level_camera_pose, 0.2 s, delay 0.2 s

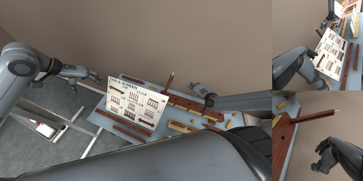R 427 542 389, 32 70 63, -65 -32 69, 38, tips 17 19 124, 26 74 124, 6 74 124, -13 40 66. L -242 360 278, 0 100 0, -87 0 -49, 96, tips 17 13 122, 29 -106 123, 6 -107 125, -13 -40 67. Base. Head -12 55. Camera 720, 0 82 57, 100 0 0
R607635347532570563435468569038t500500500i500500500m500500500r500500500 L439590320500600500413500451096t500500500i500500500m500500500r500500500 B500500500 E500500

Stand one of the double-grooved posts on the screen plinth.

R610636349534577553449468580038r500500499
